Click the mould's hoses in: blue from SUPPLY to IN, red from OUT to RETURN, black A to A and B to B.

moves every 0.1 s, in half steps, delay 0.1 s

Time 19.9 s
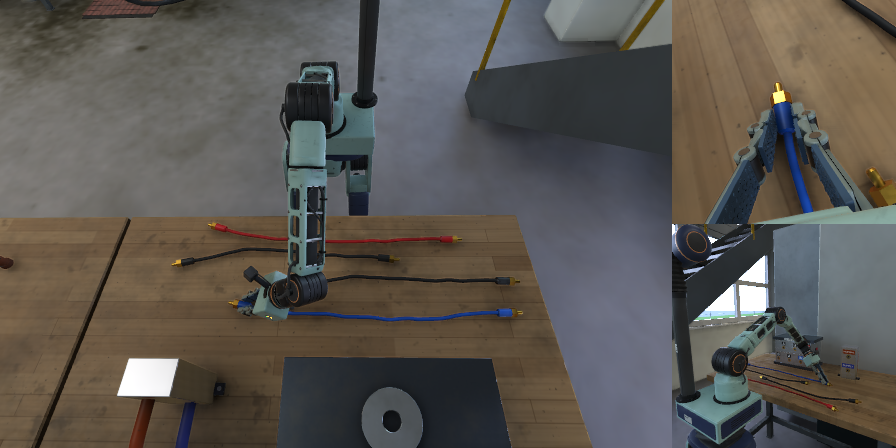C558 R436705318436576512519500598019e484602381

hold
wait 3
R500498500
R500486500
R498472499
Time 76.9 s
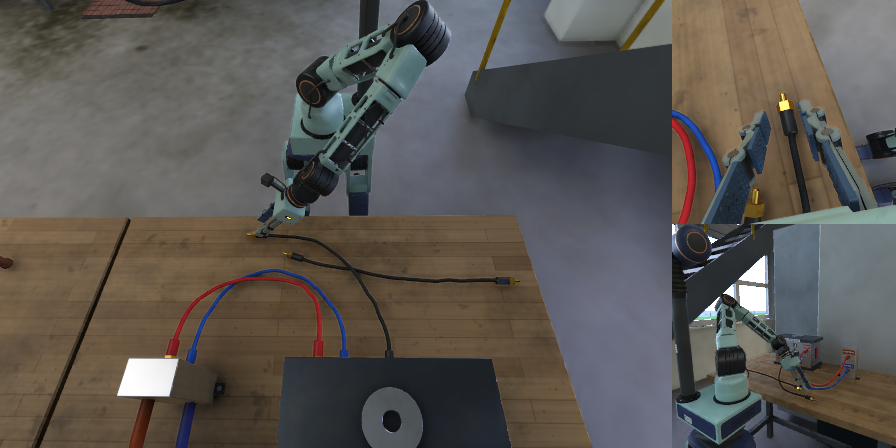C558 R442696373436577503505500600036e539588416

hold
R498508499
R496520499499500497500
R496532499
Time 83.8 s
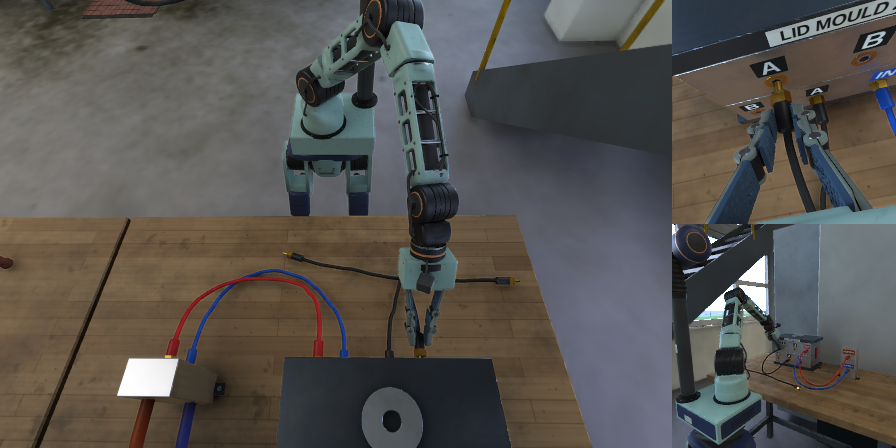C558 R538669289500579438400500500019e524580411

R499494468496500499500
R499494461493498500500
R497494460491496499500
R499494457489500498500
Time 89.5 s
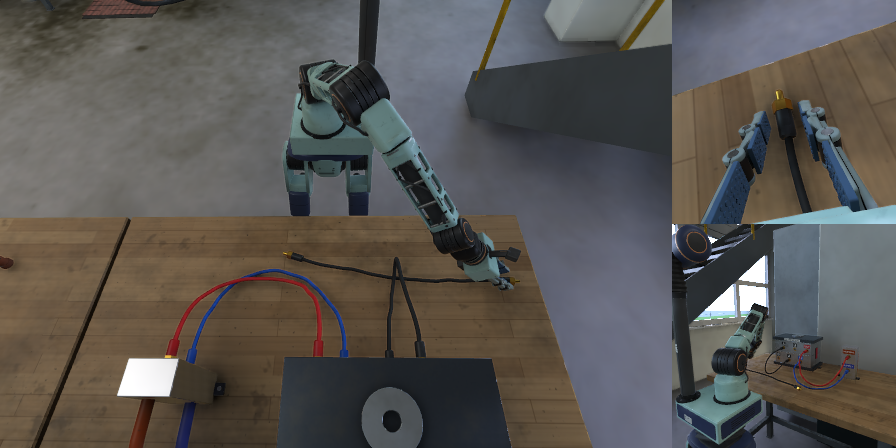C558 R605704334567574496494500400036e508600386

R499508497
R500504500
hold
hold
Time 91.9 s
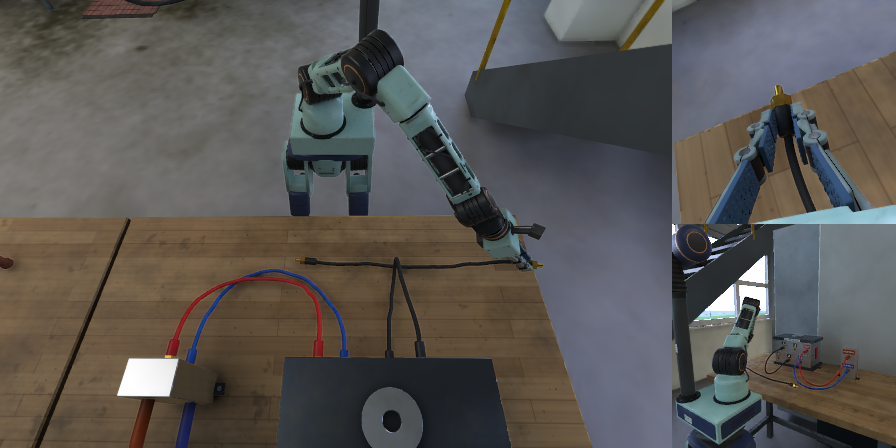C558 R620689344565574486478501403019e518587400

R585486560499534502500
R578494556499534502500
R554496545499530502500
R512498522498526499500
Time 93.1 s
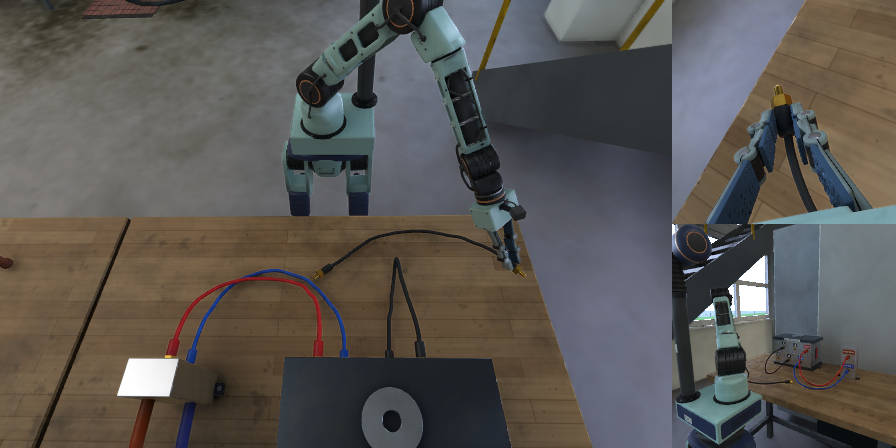C558 R601689338539574446418500443019e535577427

R403508444501538503500
R407508442499536502500
R408508440499536502500
R404510435500536500500e548538514
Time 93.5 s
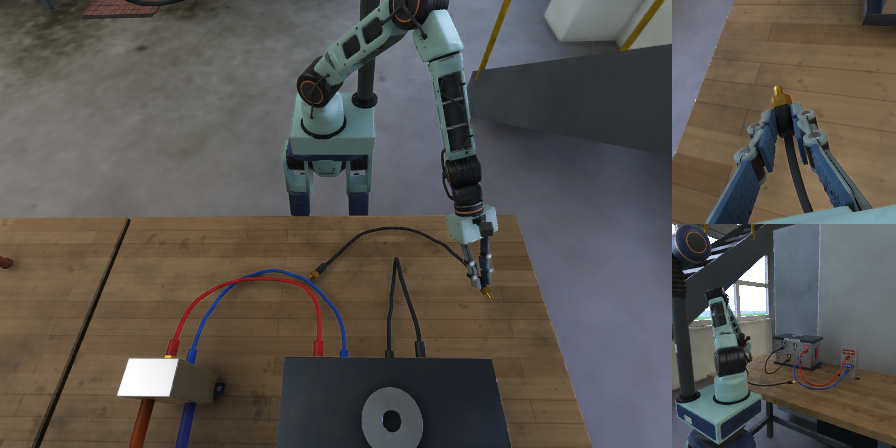C558 R579691326522575438406500467019e540580430

R410506432500536500500e556550513
R415504428499536502500e560562503
R421504427499534502500
R434504426499526502500
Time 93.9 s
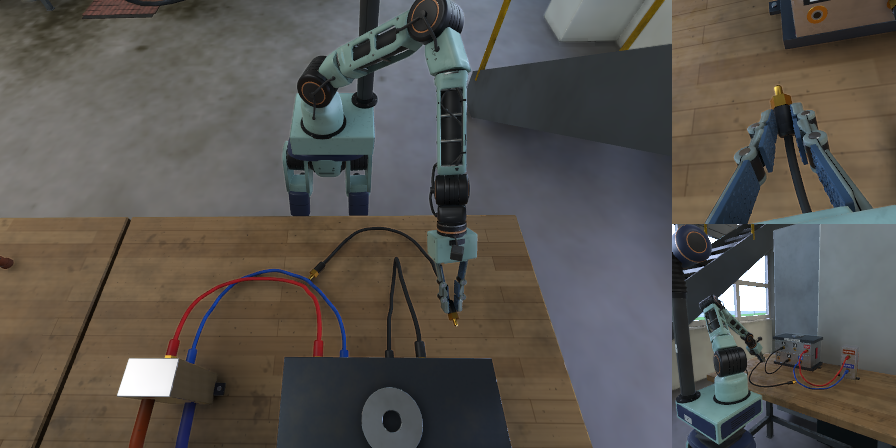C558 R561693310505576435400501493019e552592430

R448504430499518502500
R464504438
R480502454
R491498470
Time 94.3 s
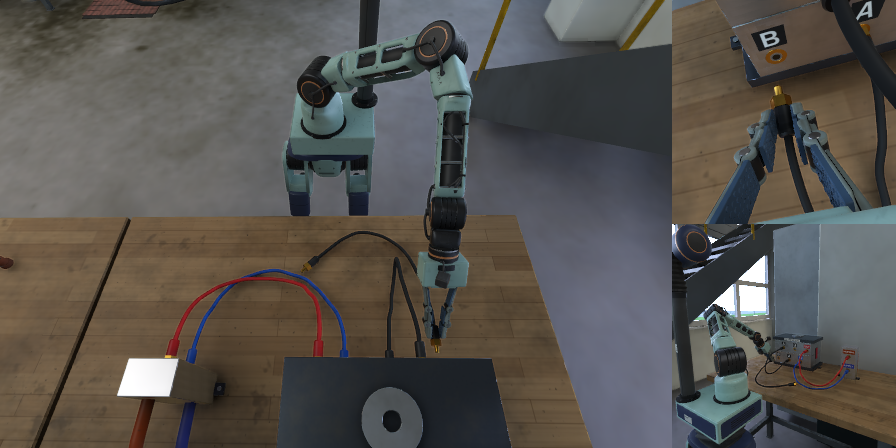C558 R552693297499575434400500501019e553601421

R499498483
hold
hold
hold
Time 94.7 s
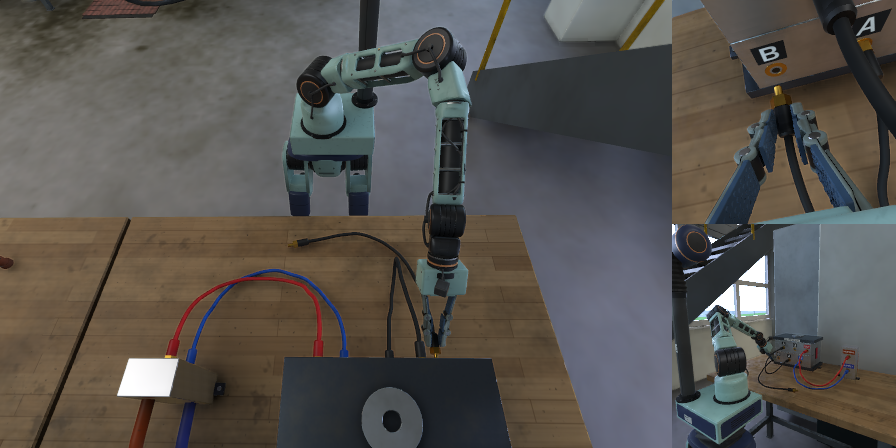C558 R552693295499575434400500501019e552602419

hold
R500500500
hold
hold
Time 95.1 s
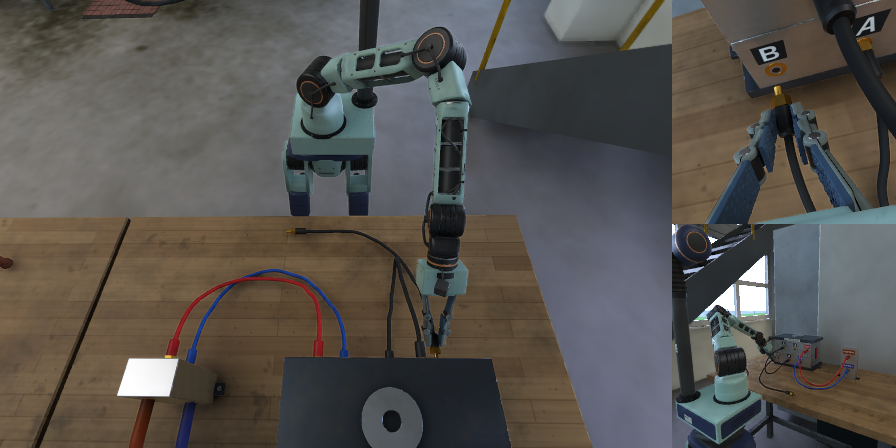C558 R552693295499575434400500501019e552601419

R499500497500502500500
R498500492503502499500
R497500486
R495498482503500499500
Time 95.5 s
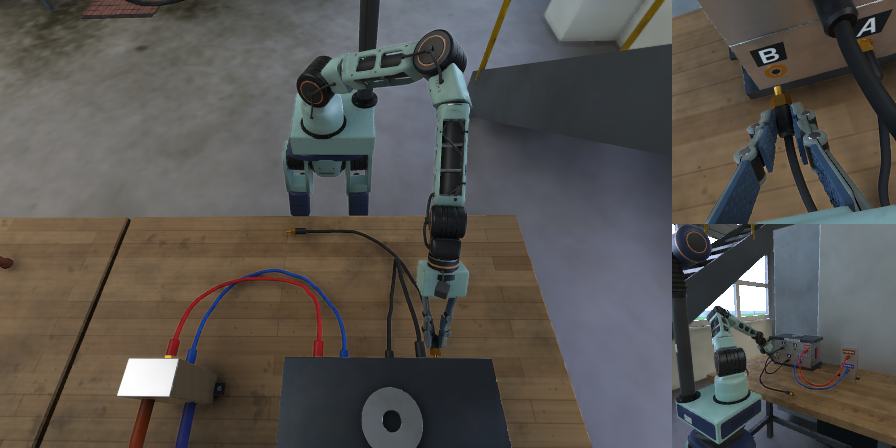C558 R552693293499576435400500502019e553603418

R498498482
R499500480
R501500479
R501498477497500501500
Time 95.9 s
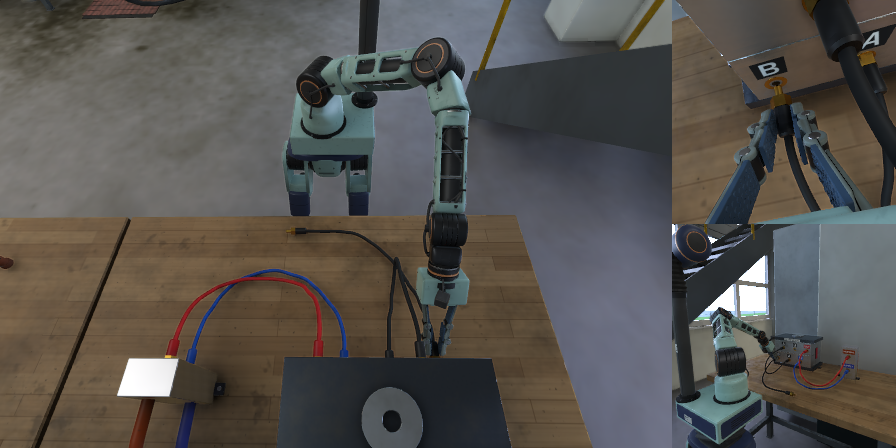C558 R552693289499577436400500502019e552606415

R499496476
R500496471496500499500
R498496463493498500500
R498494463491496499500
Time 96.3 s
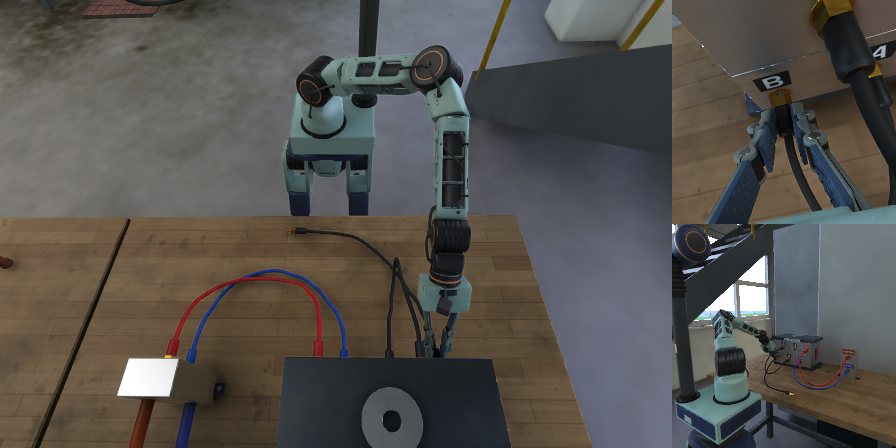C558 R551693286499576436400500501019e551608412

R500494460491500499500
R502494461490506501500
R502496475492504502500e513524502
R500498486497500498500
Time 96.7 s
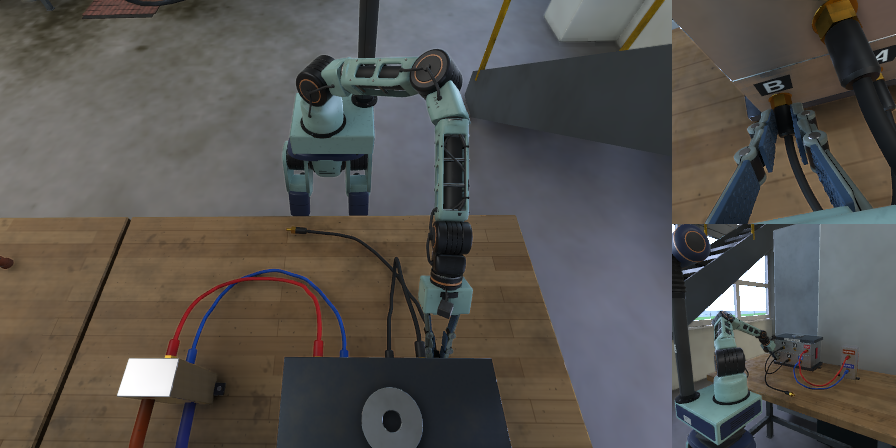C558 R552693285498576435400499502019e552610412

R499500494499498497500
R498502503501500498500
R498502506
R498502506502500501500
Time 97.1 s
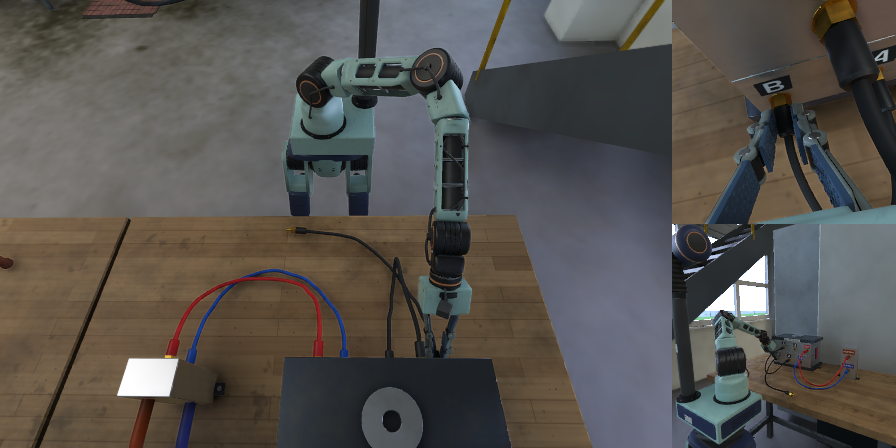C558 R551693285499576436400500502019e551608412

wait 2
R499502502502500501517
R500500500500500500500
hold
R500498500
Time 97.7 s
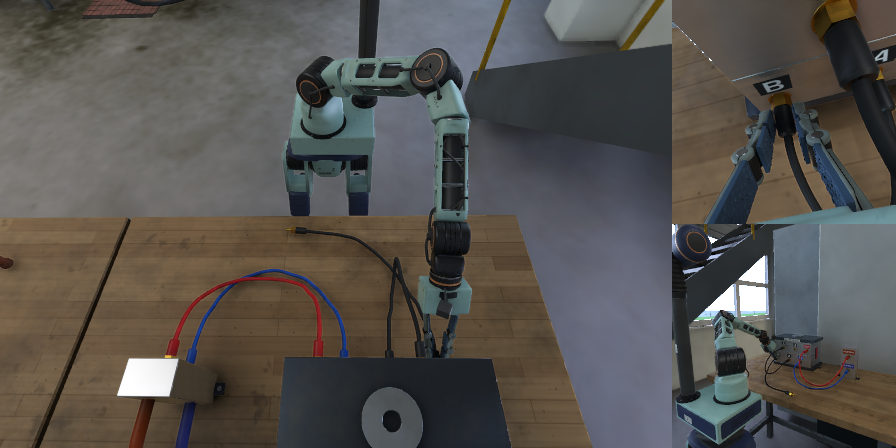C558 R551693285499576435400500502034e551608412

R499488504
R500472512
R500448526500502500500
R500426536500504500500
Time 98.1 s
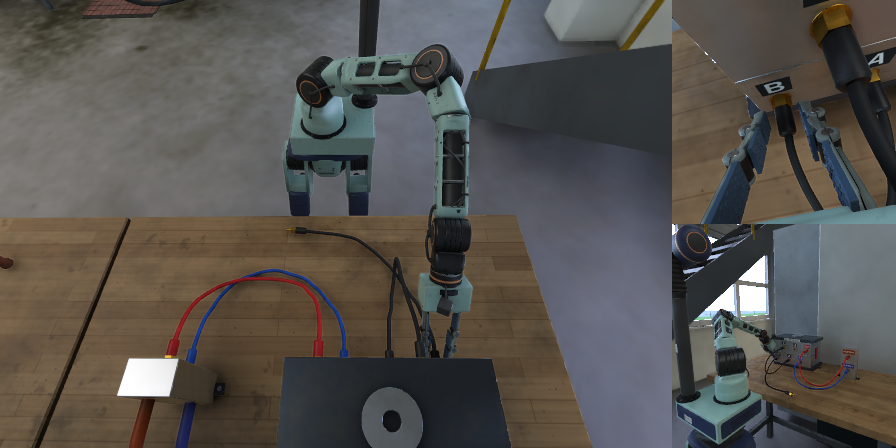C558 R551689287499576435400500502036e552604416

R497412546500514500500e520472561
R494406549502524501500e533494567
R494404553502532501500e534504565
R490406556502534501500e528506559
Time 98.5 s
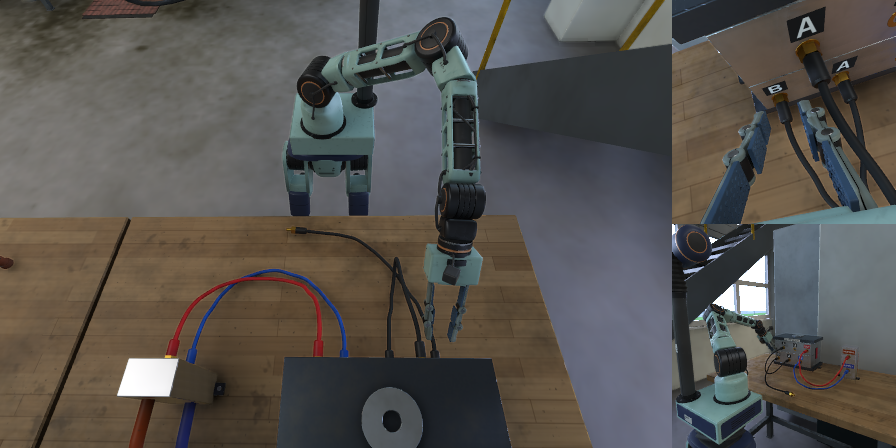C558 R551672295493577436401501511036e555600426

R485408560502536501500
R482412565502536501500
R476420570499536502500
R469428577499536502500
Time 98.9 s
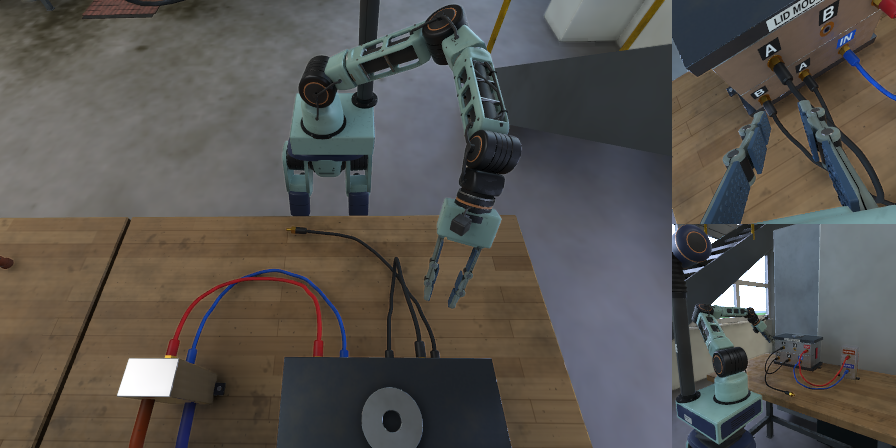C558 R547650311476577441408501539036e560599441

R459444585502536501500e512502548
R451466587502536501500e513508546
R441494588502538501500e516516549
R434518586502538501500e518524545
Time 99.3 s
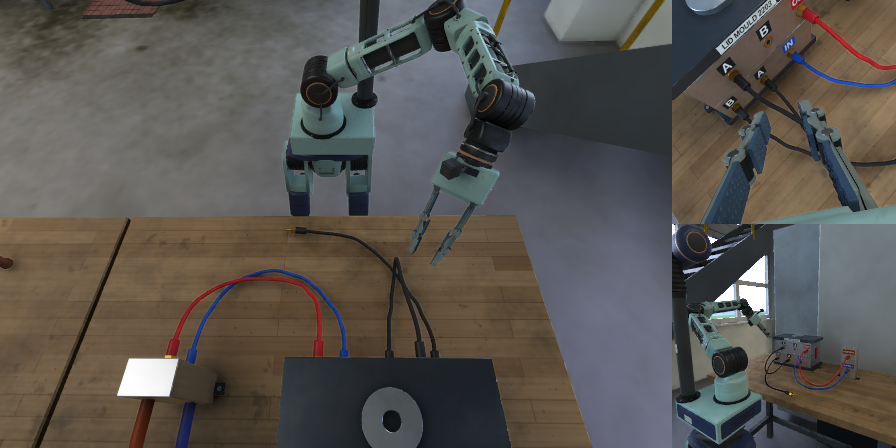C558 R538640329462577450421501561036e563600453

R432536580502536501500e518530538
R430546574502536501500e518534531
R430550571502536501500e517536521
R429552566502536501500
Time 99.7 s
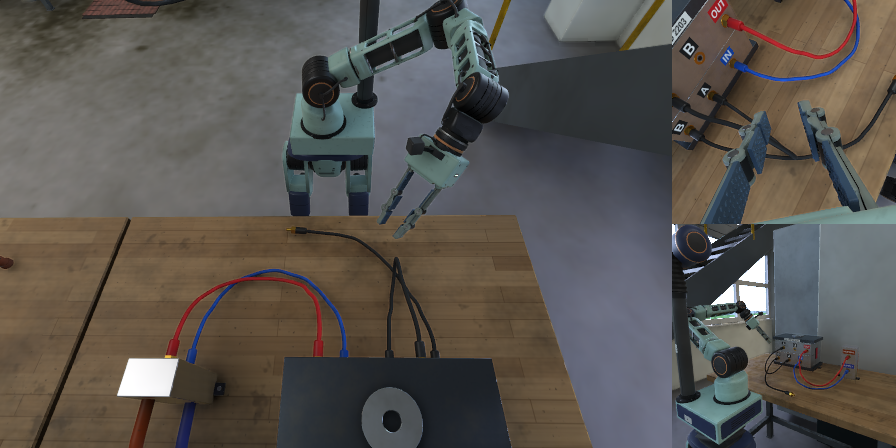C558 R523648346450578462440501580036e566606461

R425556564502536501500
R424556558503536499500
R421558556503536499500
R419558548500534500500
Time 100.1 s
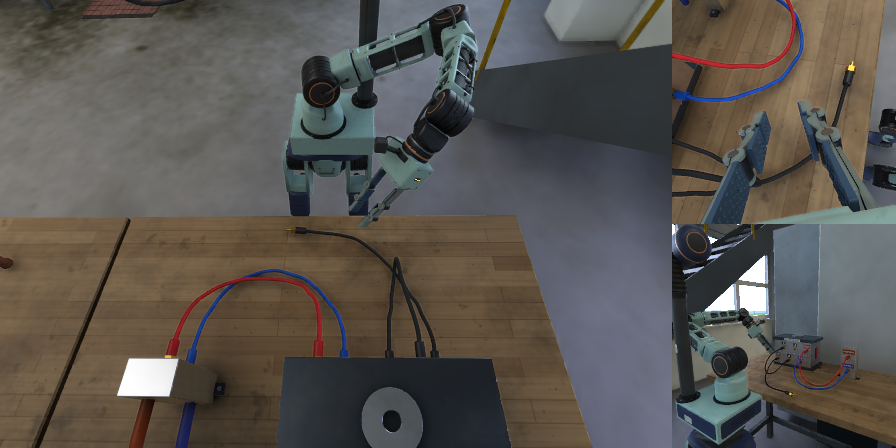C558 R506660360442579477463500593036e569612461

R417560544500536500500e512534467
R417562539501536498500e510536452
R419564533501534498500
R420566531500534500500
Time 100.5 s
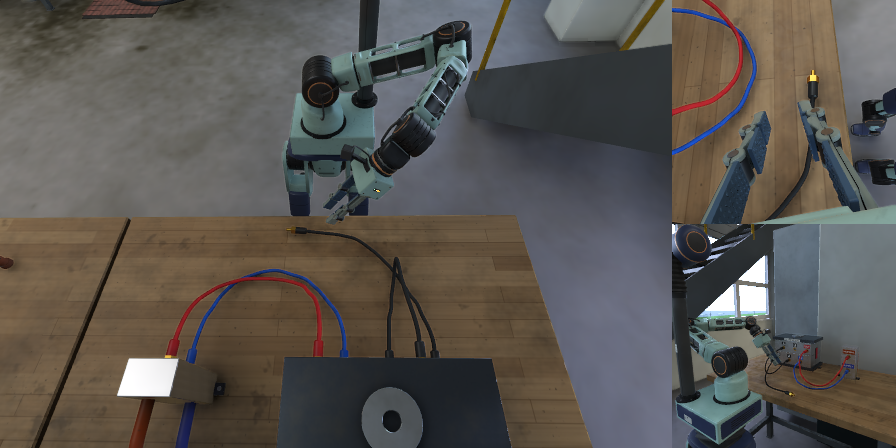C558 R488674369439579493489500599036e571619451

R430568526500528500500
R444566523500522500500
R460560517500512500500
R476550508500504500500
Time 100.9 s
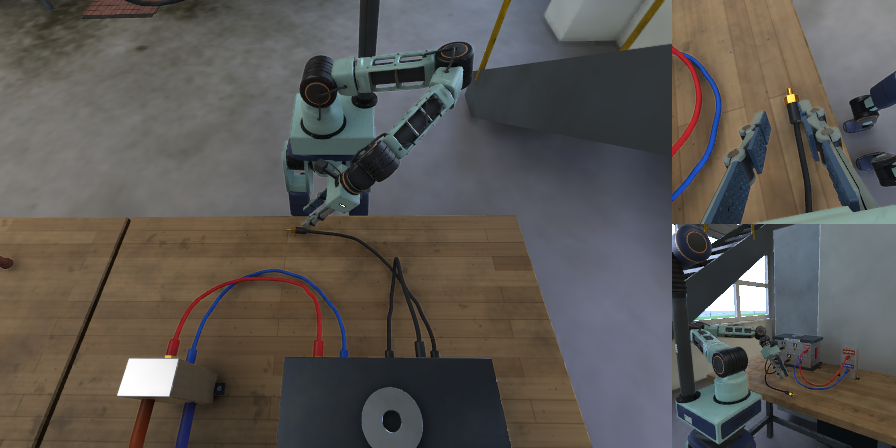C558 R474689375439579505509500600036e570625440

R488534504
R496520502
R502510501
hold
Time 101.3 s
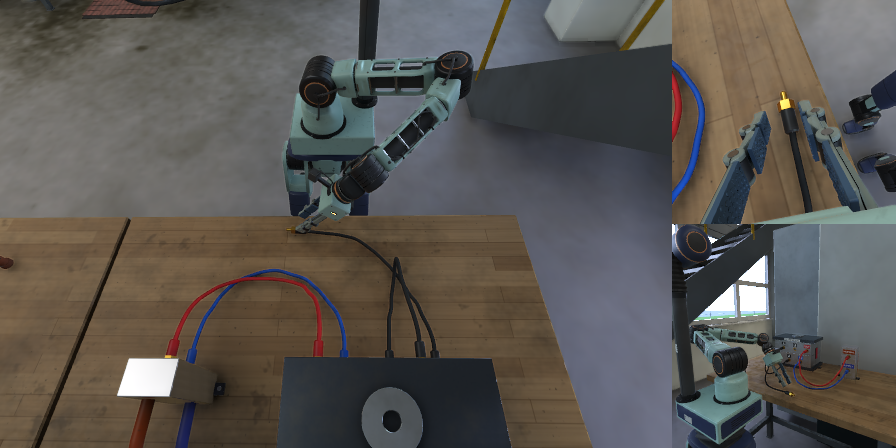C558 R472695376439579506510500600036e570626439

hold
hold
R497508501e503512499
R494520501e502518494
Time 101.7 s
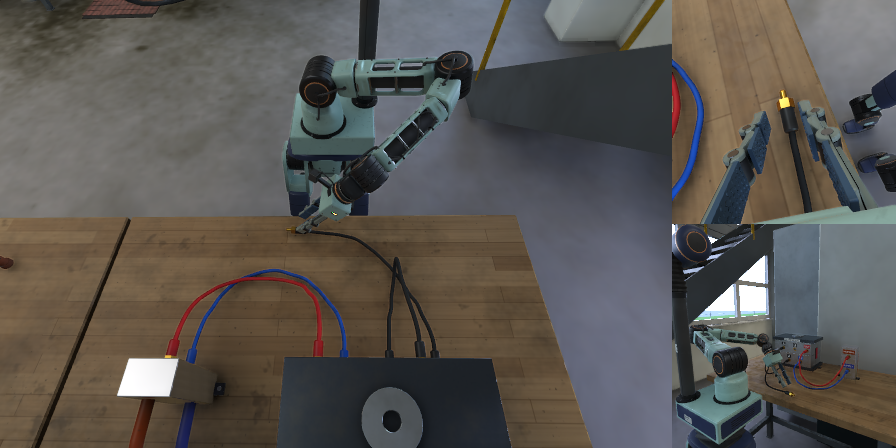C558 R472696376439579506509500600036e570626439

R493534503e502514494
R493540503e502514494
R494536501
R497528501
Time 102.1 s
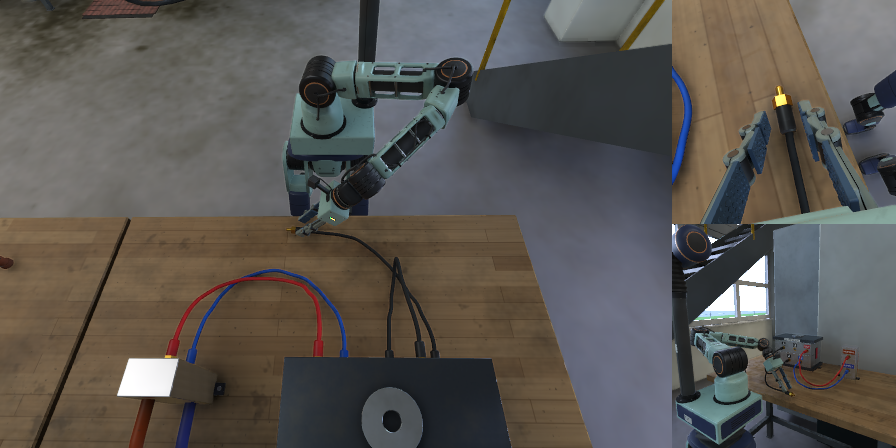C558 R470704376439579506509500600036e570631437

R500518500500500500500
R500508500
hold
hold
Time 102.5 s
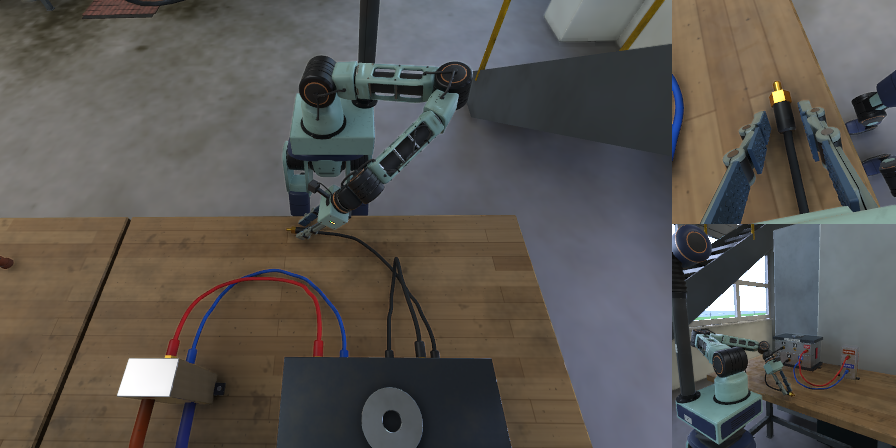C558 R470706376439579506509500600036e570632436

R500500500
hold
R500500500500500500464
hold
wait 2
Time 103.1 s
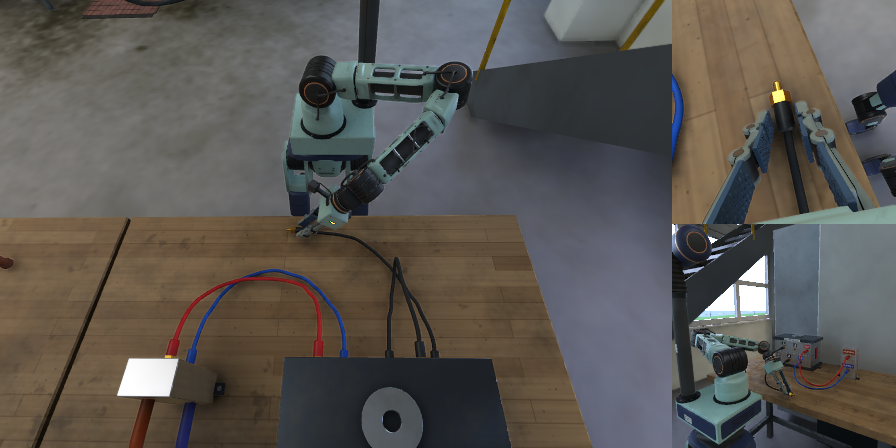C558 R470706376439579506509500600020e570632436

hold
hold
hold
hold
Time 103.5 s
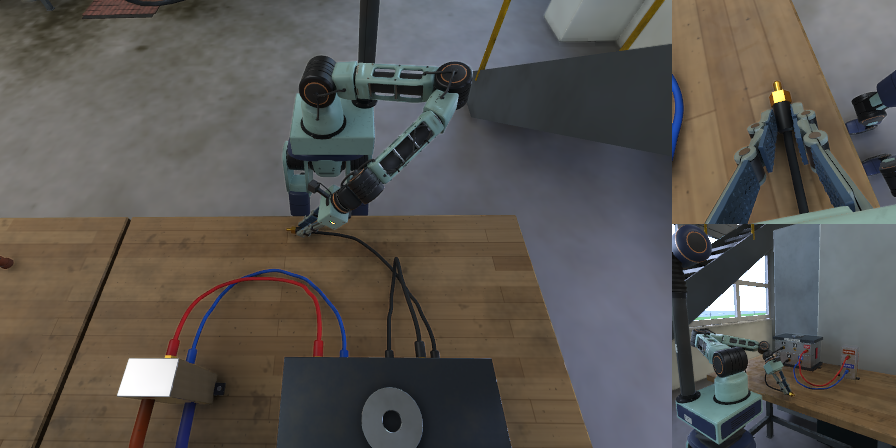C558 R470706376439579506509500600019e570632436

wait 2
R500498500
R500488500
R501472498500498500500
R502446497500496500500
R504422493500492500500
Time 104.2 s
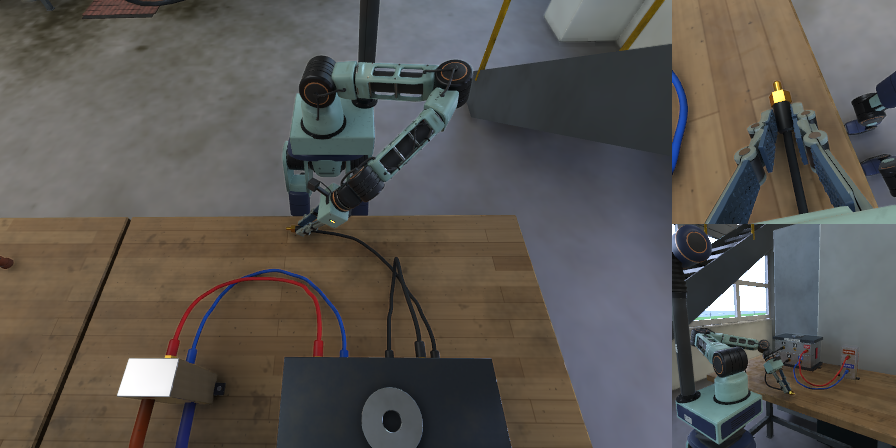C558 R471702376439579505508500600019e570628438

R508418488500480500500e499454535
R512420482502470501500e499454545
R515428477501464503500e496454547
R519434471500464500500e492450545
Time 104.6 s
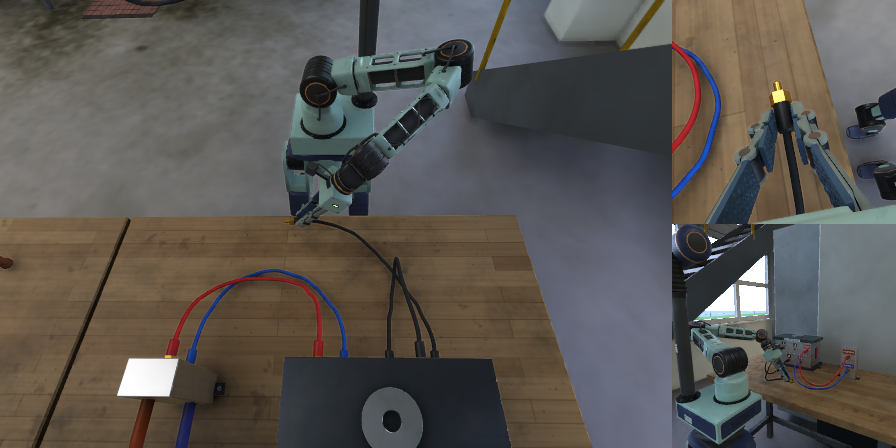C558 R472684373439579495491500600019e569617447

R523442465500464500500
R527448458500464500500
R531456453500464500500
R535464449500464500500
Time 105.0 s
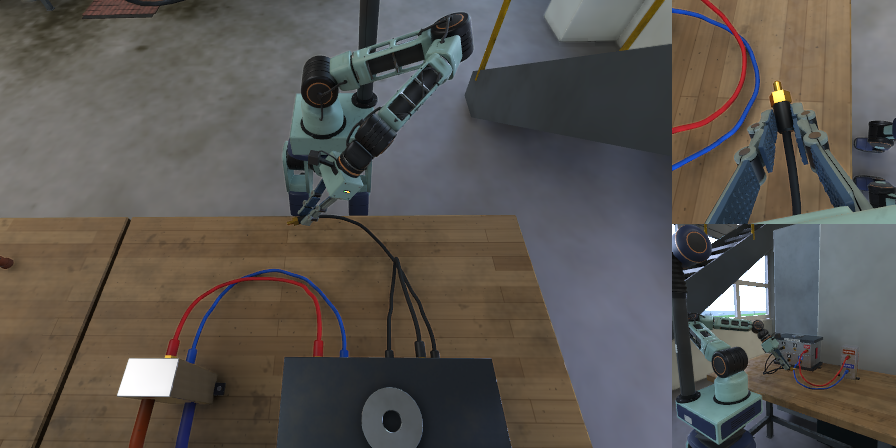C558 R478672365443579478464500593019e566606453

R539474444500464500500
R540482442500464500500
R541490441500462500500
R541496441498462499500
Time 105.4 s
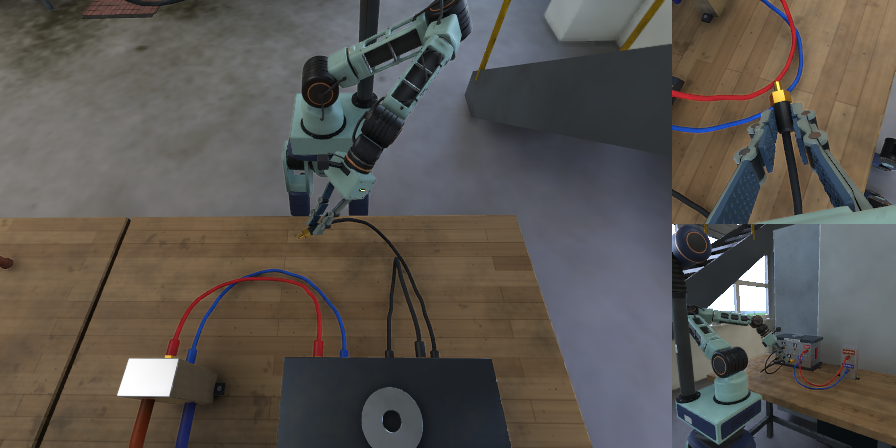C558 R486667352451579464440499580019e561597454

R541500441498464499500
R539502440500464500500
R539504440500464500500
R539504440499464497500
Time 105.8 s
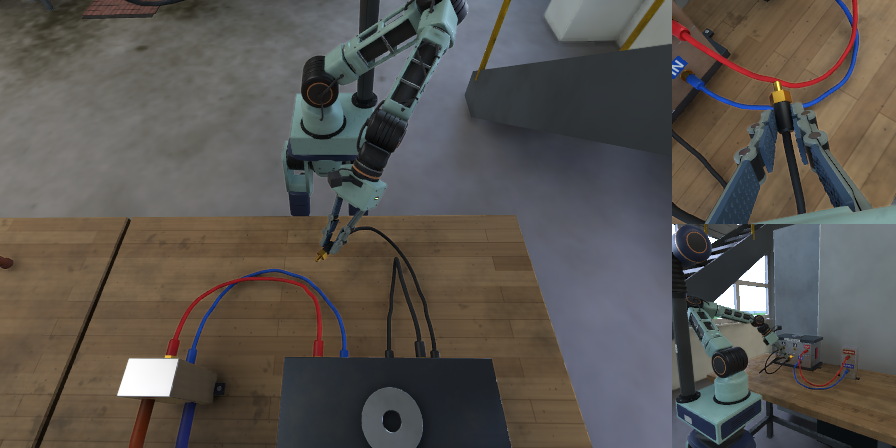C558 R495667339462579452421499561019e553587450

R539506440499464497500e447450463
R538506439501462498500e445454457
R536506437500462500500
R534504436499462497500
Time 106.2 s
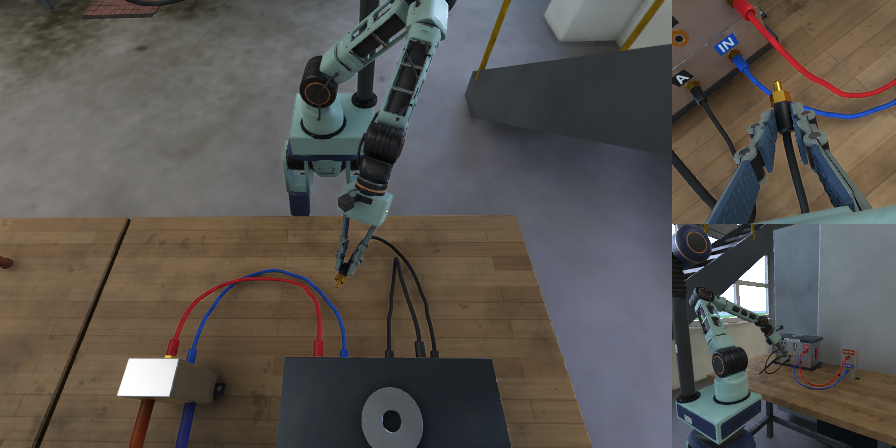C558 R503668325477580444407499537019e542577441

R531504437501464498500
R529502433501464498500
R527504429499468497500
R524502427499474497500
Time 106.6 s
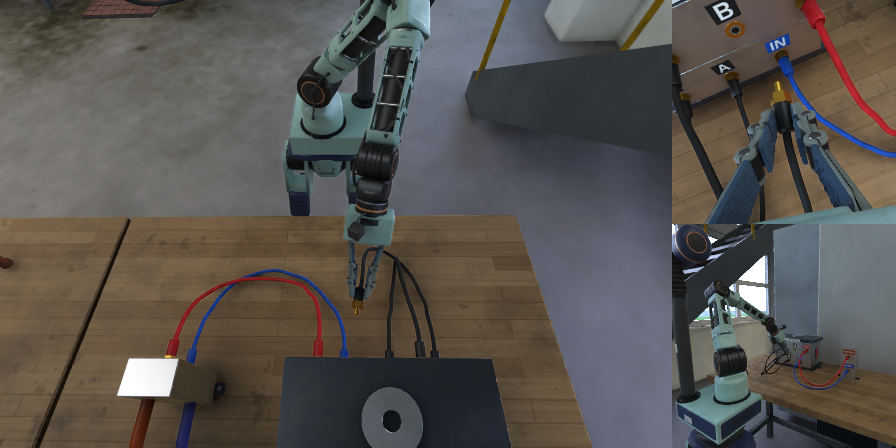C558 R510669311493580440401499511019e528572427

R516502434
R510504447500494500500
R507504464
R500500478e506514483
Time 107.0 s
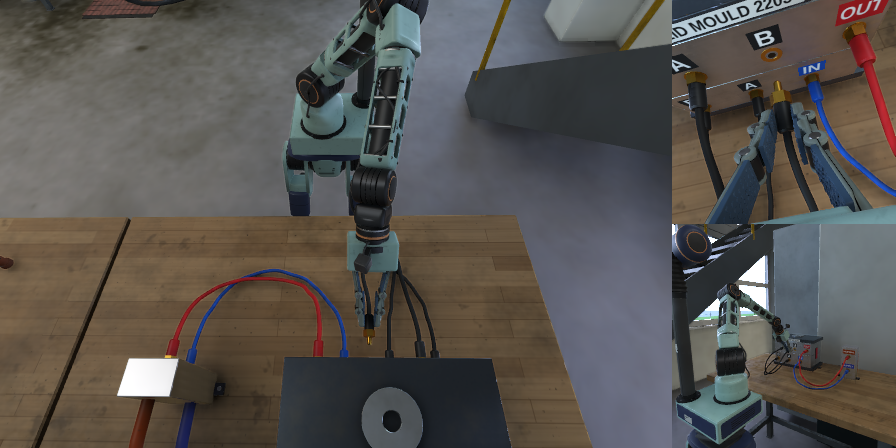C558 R513669298499580440400499501019e527577418

R499500490
hold
hold
hold
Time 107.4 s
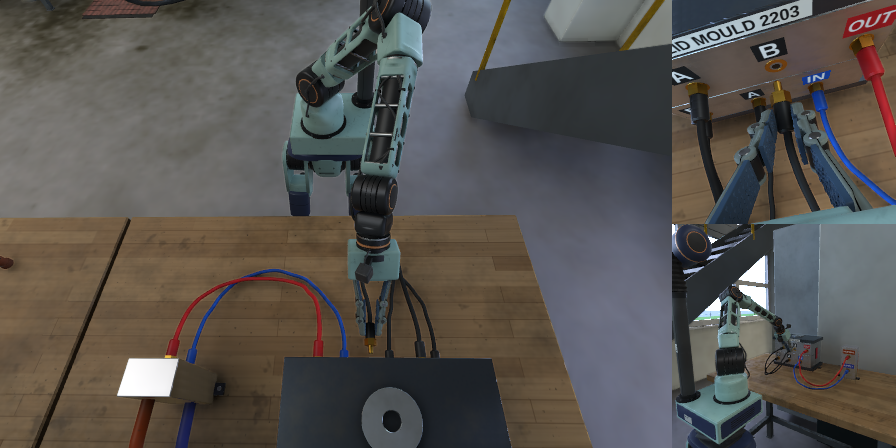C558 R513669295499580440400500501019e527578417

R498500496
R495500492
R494500487503500499500
R496498483
R498500482502500501500
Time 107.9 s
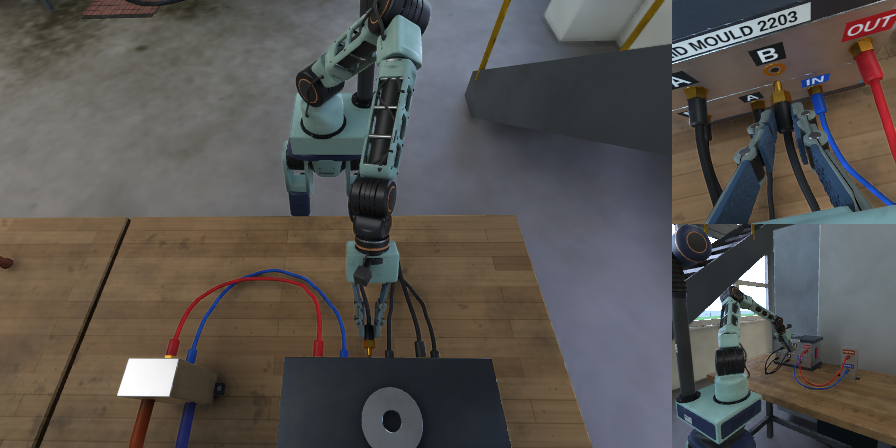C558 R512669294499580440400500501019e527579415

R499500483
R500498481
R500498478497500501500
R500498474496498499500
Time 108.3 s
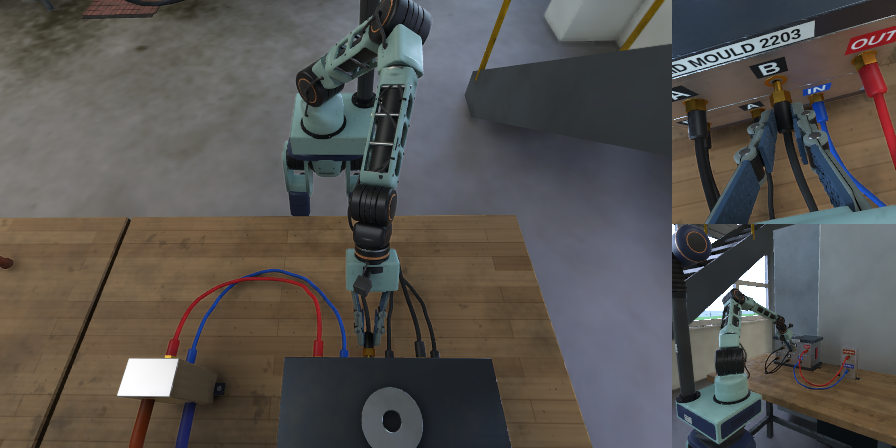C558 R512669289499581441400499501019e528582411

R499496468494498498500
R498496463493498500500
R498494463
R500494460490502501500
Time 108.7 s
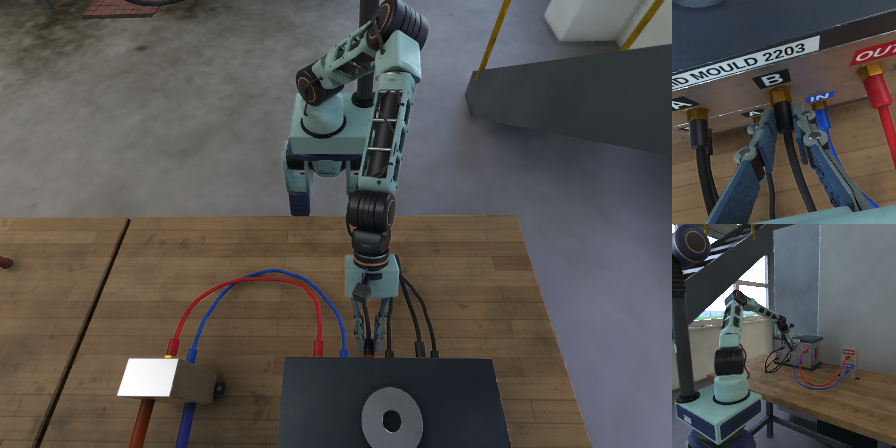C558 R512669287500581441400500499019e526583409

R500494467490506501500
R501496477493504500500
R500498488496500499500
R499500497500498500500
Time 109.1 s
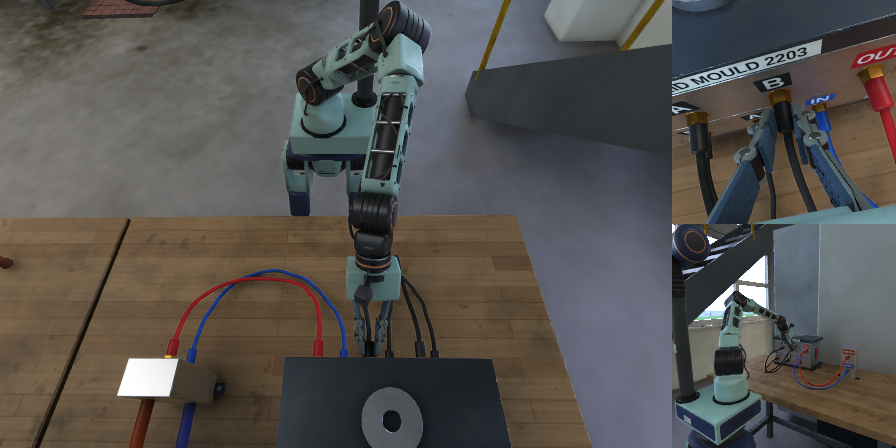C558 R512669286499580441400499501019e527584409

R498500506503500499500
R498502506
hold
hold
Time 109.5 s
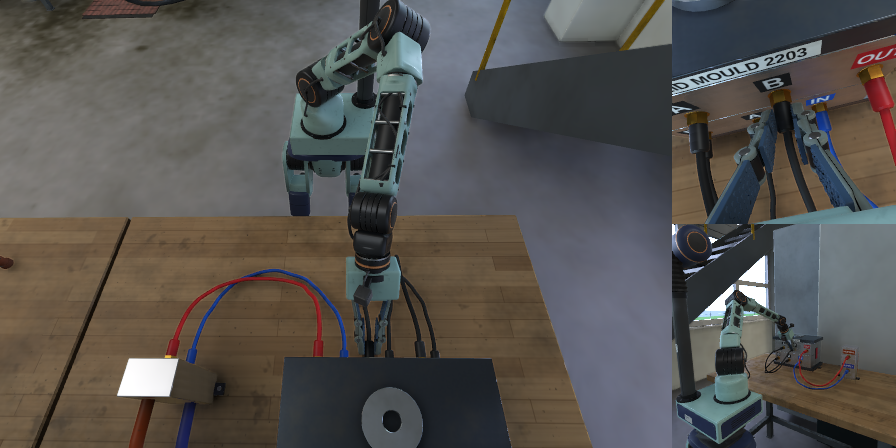C558 R512669286499581441400499501019e527583409

R499500502500500500517
R500500500
hold
R500498500
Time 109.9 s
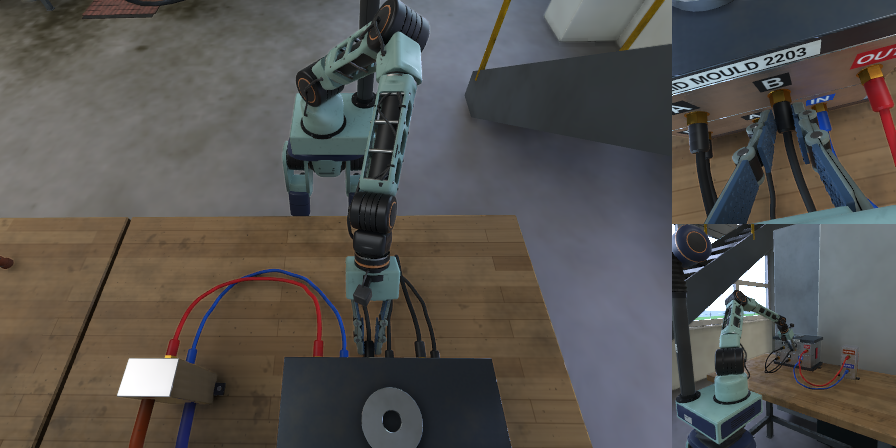C558 R512669286499580441400500501031e527583409

R500490507
R500478514e505490518
R501458527e505478532
R501440539e501466546
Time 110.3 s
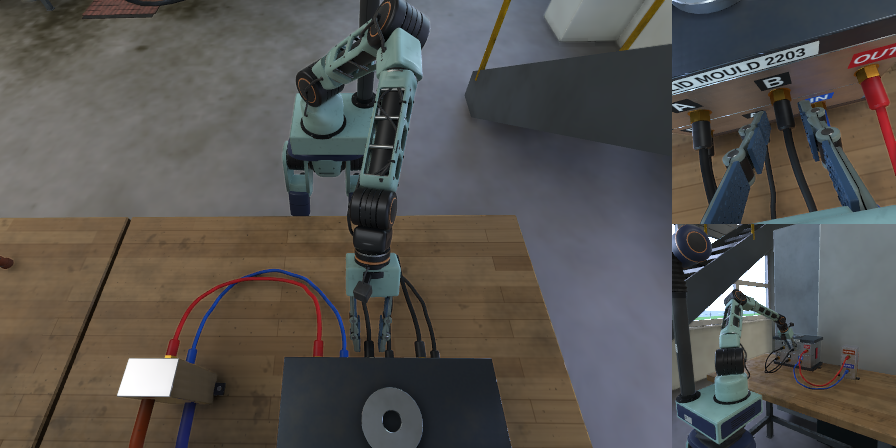C558 R512666288499581441400499501036e527580413

R501424546
R499418545
R501416543
R501420539
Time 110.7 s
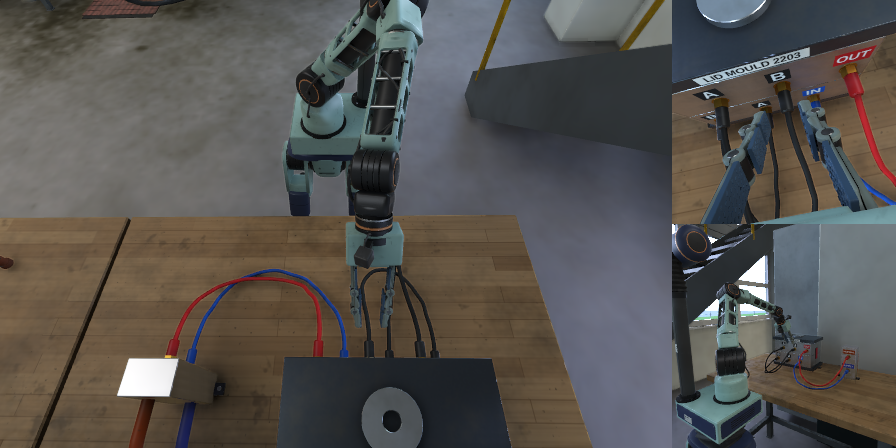C558 R512649298499580440400500500036e526571426

R499430531
R499442523e496486531
R500460514
R502478508
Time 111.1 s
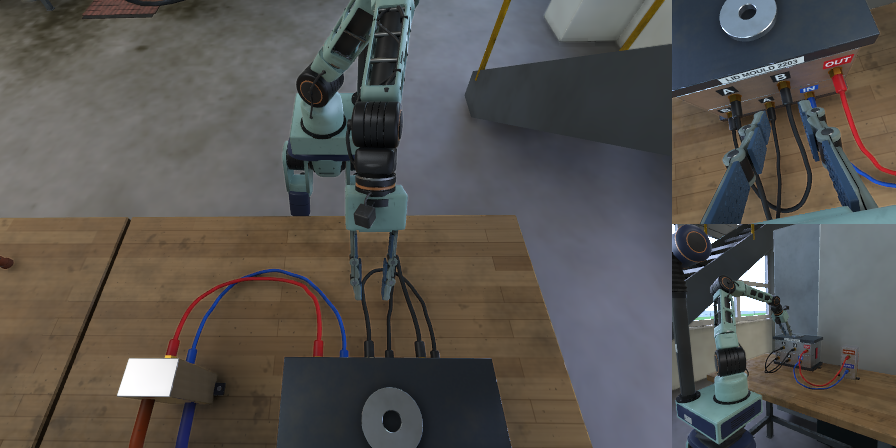C558 R512635305499580441400500501036e524568433

R501490503
hold
R500500500
hold
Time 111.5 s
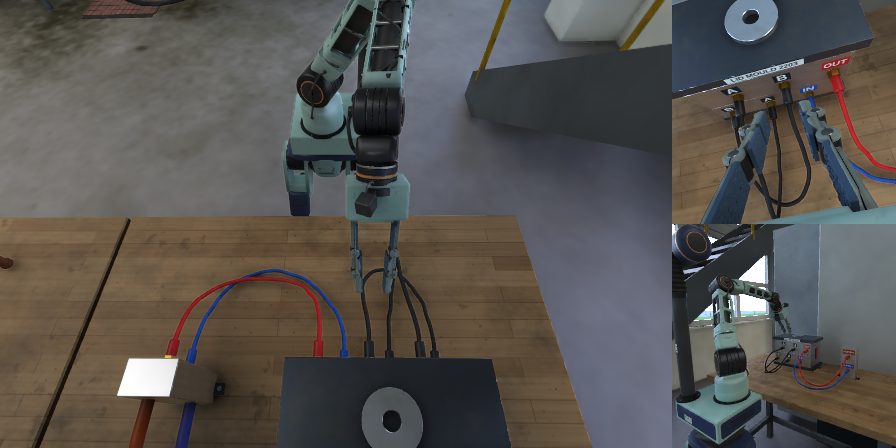C558 R512633305499581441400500501036e524567433

hold
hold
hold
hold
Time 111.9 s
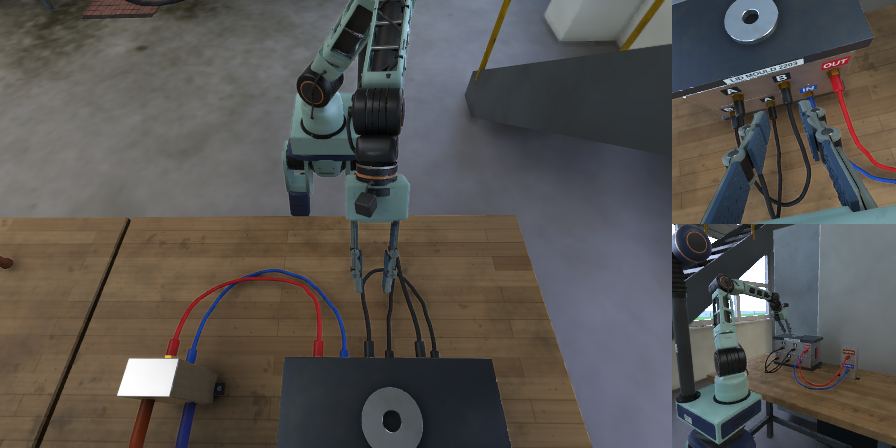C558 R512633305499581441400500501036e524567433

hold
hold
hold
hold
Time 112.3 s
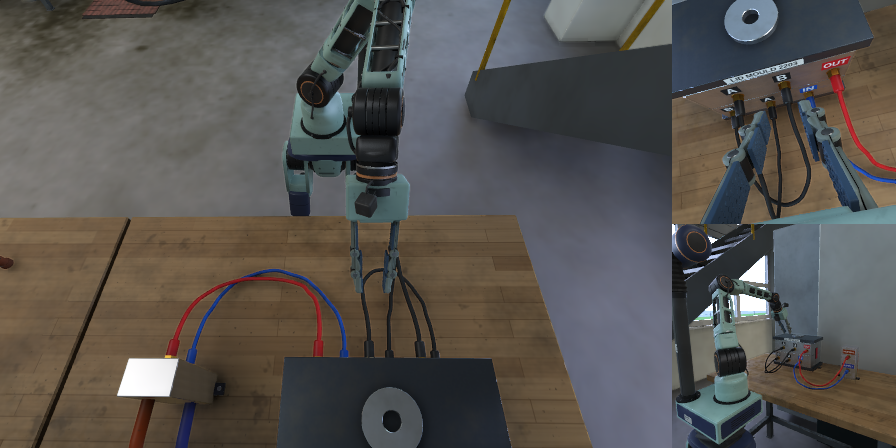C558 R512633305499581441400500501036e524567433

done
